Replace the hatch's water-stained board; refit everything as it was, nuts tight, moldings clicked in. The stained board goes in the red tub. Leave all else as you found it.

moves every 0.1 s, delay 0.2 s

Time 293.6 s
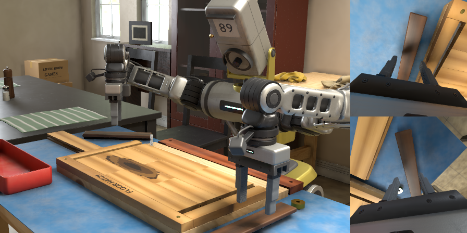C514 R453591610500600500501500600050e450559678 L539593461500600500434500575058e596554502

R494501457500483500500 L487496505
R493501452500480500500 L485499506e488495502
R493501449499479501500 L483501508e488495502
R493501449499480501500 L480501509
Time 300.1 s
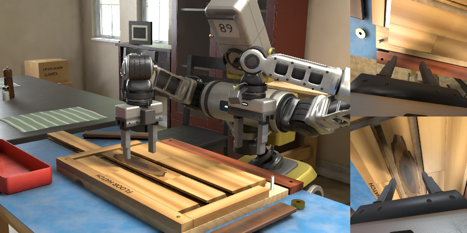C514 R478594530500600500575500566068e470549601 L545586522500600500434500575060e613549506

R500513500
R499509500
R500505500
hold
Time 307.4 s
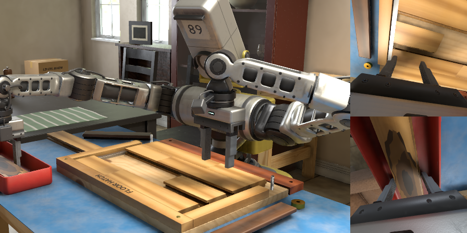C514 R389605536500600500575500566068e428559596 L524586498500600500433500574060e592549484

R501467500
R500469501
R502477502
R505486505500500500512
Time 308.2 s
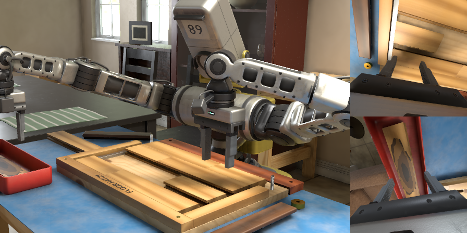C514 R392587540500600500575500566080e428551601 L524586498500600500433500574060e592549484

R530504532500499499500
R530504532500499499500e494500544
R523503526
R515502517
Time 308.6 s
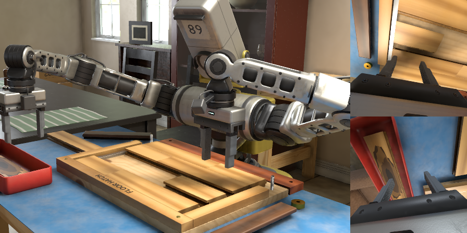C514 R403588553500600499574501568080e424551622 L524586498500600500433500574060e592549484

R507501508
hold
hold
hold
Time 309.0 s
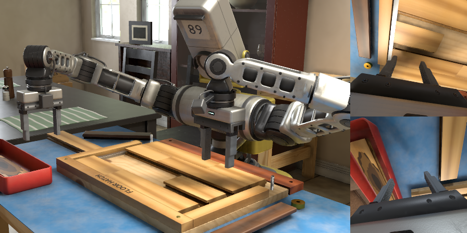C514 R409589559500600499574501568080e423551628 L524586498500600500433500574060e592549484

B495500500
B482500499
B467500498
B455500497
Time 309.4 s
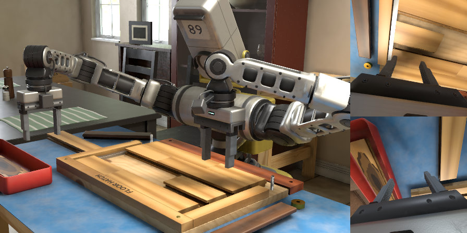C514 R410589560500600500574500568080e426551630 L525586499500600500433500574060e594549486

B448500497
R501500500 B447500497
B454500497
B466500497
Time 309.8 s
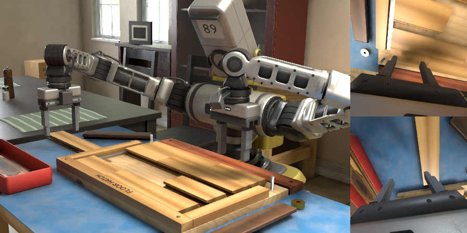C514 R424589576500600500574500567080e441551646 L538586514500600500434500575060e608549501

B482500498
hold
hold
hold
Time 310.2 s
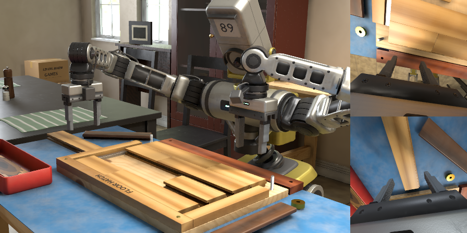C514 R433589586500600499575501567080e448551654 L547585523500600500434500575060e614549507

hold
hold
hold
R494507506
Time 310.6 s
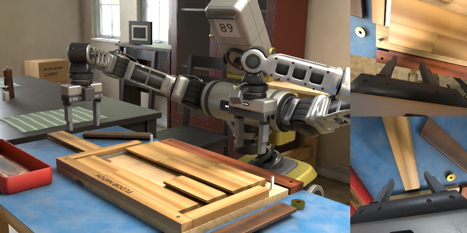C514 R432589585500600500575500567080e447551654 L546586523500600500434500575060e614549507

R489514513
R485519517
R484520517500501500500
R487520514
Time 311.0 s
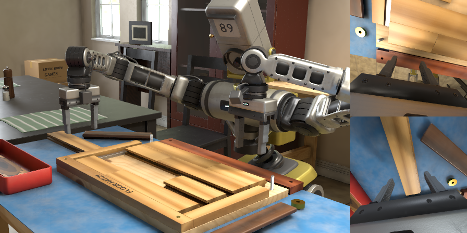C514 R428594590500600500575500567080e447554658 L546586523500600500434500575060e614549507

R491519510
R495517505
R498515502
R500510500
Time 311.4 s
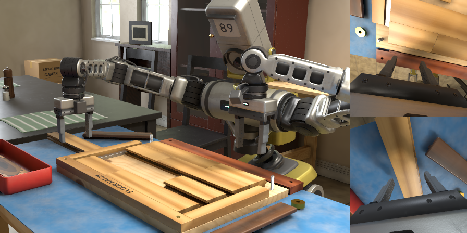C514 R424603594500600500575500566080e446558662 L546586523500600500434500575060e614549507

R501506500
hold
hold
R500500500500500500460
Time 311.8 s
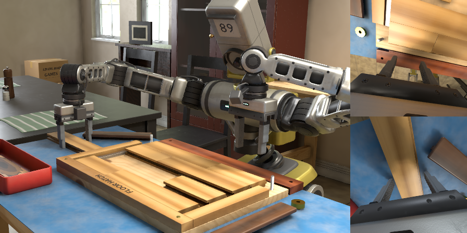C514 R424606594500600500575500566080e446560663 L546586523500600500434500575060e614549507

R500500500500500500460
R500500500500500500460
R500500500500500500490
R500500500500500500490
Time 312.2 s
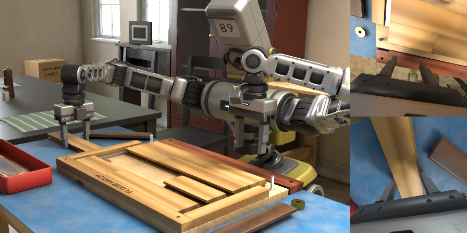C514 R424606594500600500575500566062e446560663 L546586523500600500434500575060e614549507

R500500500500500500490
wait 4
R500487500
R500475500
R500469499
R501471498
R504476495e503487493
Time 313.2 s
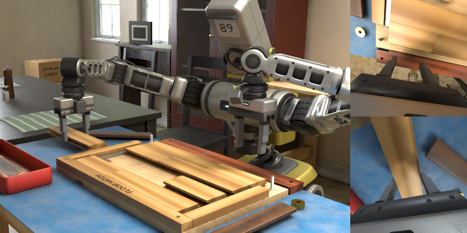C514 R424597594500600500575500566062e446557661 L546586523500600500434500575060e614549507

R509483490
R514491483
R519497477
R526500469
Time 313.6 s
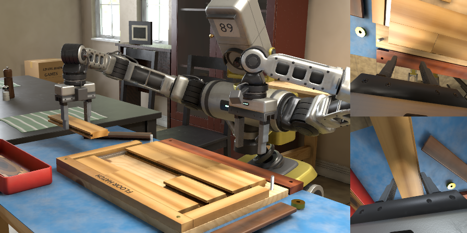C514 R427590590500600500575500566062e447552657 L546586523500600500434500575060e614549507

R531500462
R534500459
R534500459e508491465
R534500459e510491464
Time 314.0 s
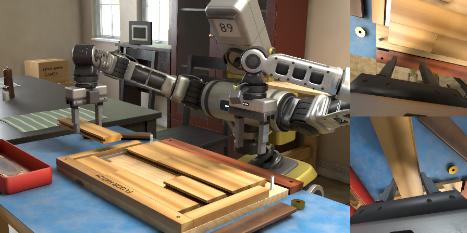C514 R440590574500600500575500566062e448550645 L546586523500600500434500575060e614549507

R534499459e512493462
R534500459e514495461
R534500460
R534500459
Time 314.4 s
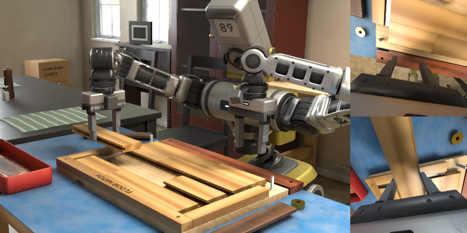C514 R455590557500600500575500566062e454547628 L546586523500600500434500575060e614549507

R533500460
R531500462
R528500466
R521502475
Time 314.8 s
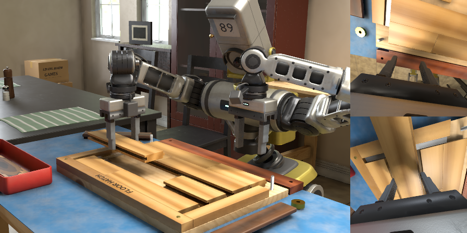C514 R470590539500600500575500566062e464547610 L546586523500600500434500575060e614549507

R513503484
R507507491
R504510495
R501507499
